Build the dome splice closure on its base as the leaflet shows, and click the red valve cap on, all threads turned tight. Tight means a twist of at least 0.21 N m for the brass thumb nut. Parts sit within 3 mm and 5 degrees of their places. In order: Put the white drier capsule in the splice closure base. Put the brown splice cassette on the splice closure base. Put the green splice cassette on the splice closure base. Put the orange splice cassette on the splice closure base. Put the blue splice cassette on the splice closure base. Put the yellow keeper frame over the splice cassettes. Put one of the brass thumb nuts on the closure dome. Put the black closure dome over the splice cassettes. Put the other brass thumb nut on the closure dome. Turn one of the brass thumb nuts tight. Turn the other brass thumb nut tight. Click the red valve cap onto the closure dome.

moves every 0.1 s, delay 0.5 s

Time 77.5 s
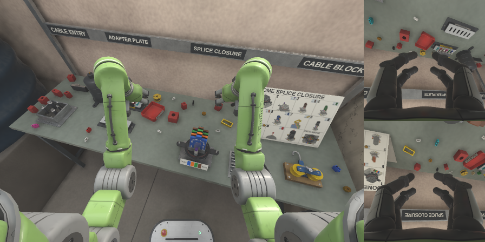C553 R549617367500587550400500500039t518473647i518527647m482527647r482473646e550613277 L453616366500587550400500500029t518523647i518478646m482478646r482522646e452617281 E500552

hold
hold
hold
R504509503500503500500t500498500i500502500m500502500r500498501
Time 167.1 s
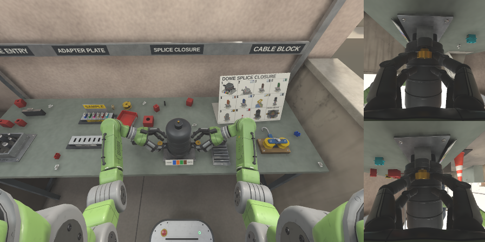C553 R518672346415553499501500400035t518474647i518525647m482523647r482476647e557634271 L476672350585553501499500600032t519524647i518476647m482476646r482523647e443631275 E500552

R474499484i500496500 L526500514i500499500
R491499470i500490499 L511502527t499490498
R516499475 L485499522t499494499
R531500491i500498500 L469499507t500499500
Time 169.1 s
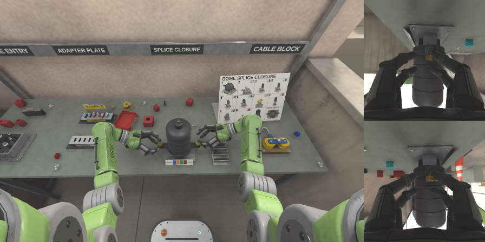C553 R525673353415553498502499400037t519477647i518529647m482523647r482476647e560631280 L470672344585553502498500600034t519527647i518477646m482476646r482523647e442632270 E500552

R508500528t500509498i500501500 L493498470i500509498
R485498523t500502500 L517499474i500503500
R470499505 L531499492i500501500
R473499483t500498500 L526500514i500499500
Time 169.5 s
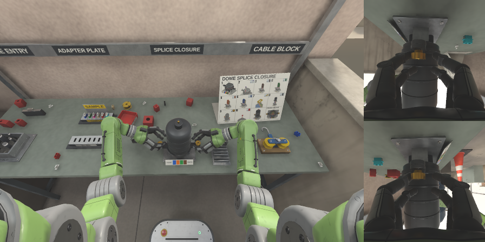C553 R521672346415553499501500400039t518468648i518523647m482523647r482476647e557634271 L474673351585553500499501600039t519522647i518467648m482476646r482523647e441631277 E500552

R490498470t500499500i500487498 L510502527t498489498i500499500
R515500475 L484499523
R530500493i500498500 L469499506t500499500
R525501514t500510498 L475499484i500511498
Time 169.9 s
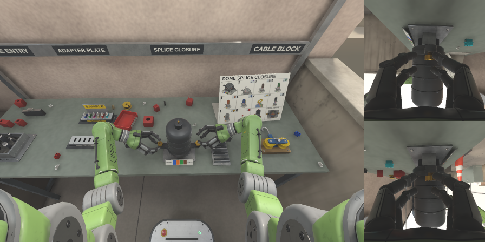C553 R525673353415552498502499400035t518478646i518529647m482523647r482476647e560631280 L470673344585553502498500600033t519526647i518477646m482476646r482523647e442632270 E500552

R507500528t500508498i500501500 L493498470i500509498
R485498523t500502500 L517500474i500503499
R470499505t500499500 L531499492i500500501
R473498483 L526500514i500499500
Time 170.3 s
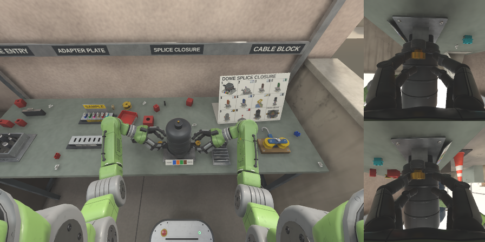C553 R521673346415553499501500400039t518468648i518523646m482523647r482476647e557634271 L474673352585553501499501600040t518523646i518467648m482476646r482523647e441630277 E500552

R489498470i500486499 L511502527t499489498
R515500475 L485499522
R530500493t500501500i500498500 L469499505t500499500i500501500
R525501514t500510498 L474499484t500501500i500510498
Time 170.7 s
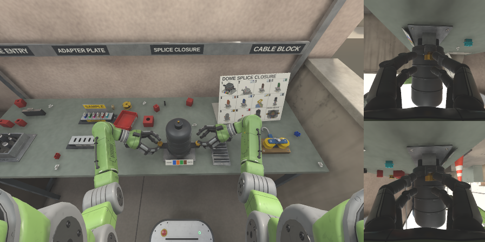C553 R525673353415552498502499400035t518478646i518529647m482523647r482476647e560631280 L469673344585553502498500600032t519526647i518478646m482476646r482523647e442632270 E500552

R507500528t500508498 L493499470i500509498
R484498522t500502500i500501500 L517500475i500503500
R470499505t500499500 L531499493i500500501
R473499484 L526499514i500499500
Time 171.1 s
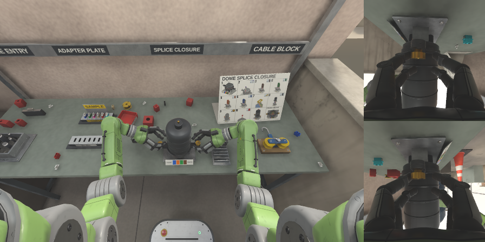C553 R521672346415553499501500400039t518468648i518523646m482523647r482476647e557634271 L474673352585553501499501600039t519523646i518467648m482476646r482523647e442631277 E500552

R490498470i500487499 L510501527t499489499i500499500
R515499475i500492499 L484499522t499494499
R530500492i500498500 L470499505t500499500
R525501514t500510498 L475499484i500511498
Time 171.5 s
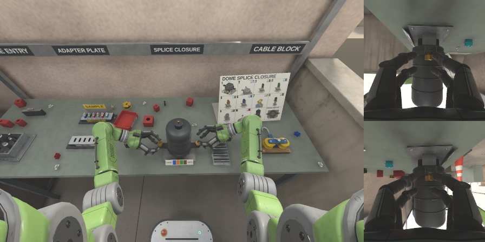C553 R525673353415552498502499400035t518478646i518529647m482523647r482476647e560631280 L470673344585553502498500600032t519526647i518478646m482476646r482523647e442632270 E500552

R507500528t500508499i500501500 L493499470i500509498
R484498523t500502500 L517500475i500503499
R470499505 L531499492
R473499484t500499500 L525500514i500499500
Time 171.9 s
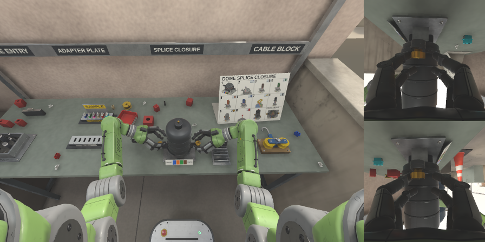C553 R521672346415553499501500400039t518468648i518523647m482523647r482476647e557634271 L474673352585553501499501600039t519523647i518467648m482476646r482523647e441630277 E500552

R490499470i500486499 L510502527t498489498
R515499475i500492499 L485499523
R530499491i500498500 L470499507t500499500
R525501505t501510498 L475499493i500511498
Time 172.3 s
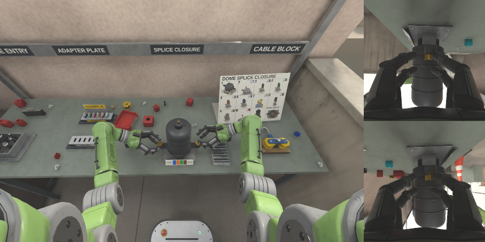C553 R525673353415552498502499400035t518478646i518529647m482523647r482476647e560631280 L470673344585553502498500600032t519526647i518478646m482476646r482523647e442632270 E500552

R510500513t501509498 L490498485i500510498
R502499511t500502500i500501500 L499499486i500503500
Rt500499500
Li500499500
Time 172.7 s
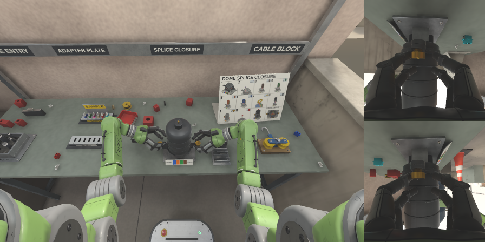C553 R521672346415553499501500400039t518468648i518523647m482523647r482476647e557634271 L474673352585553501499501600040t518523646i518467648m482476646r482523647e441630277 E500552

Li500499500
R500499501 L500500498
R500499508 L500500490
R496499515 L503499482
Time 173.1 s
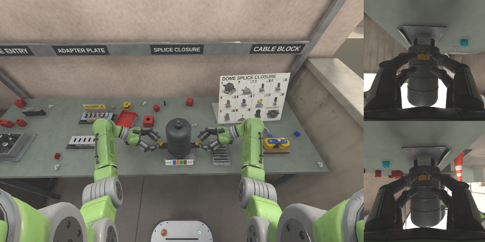C553 R527673349415552499501500400029t519478646i518523647m482523647r482476647e560632276 L467673348585553501498500600029t519523647i518478646m482476646r482523647e440631274 E500552

R482499511 L518499486
R470499500 L531500497
R472499483 L527501515
R490498471i500486499 L512502526t498489498
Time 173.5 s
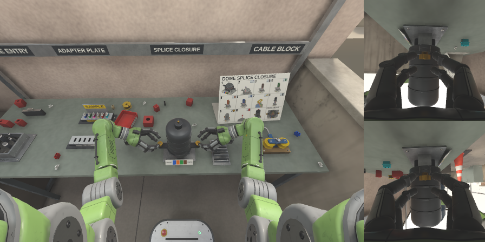C553 R527673349415552499501500400031t519476646i518523647m482523647r482476647e560632276 L467673348585553501499500600030t519523647i518477646m482476646r482523647e440631274 E500552

R515499475i500491499 L485499522t499493498
R530500491i500498500 L470499505t500499500
R525501511t500509499 L475499484i500509498
R508500523t500509499 L493499470i500508498
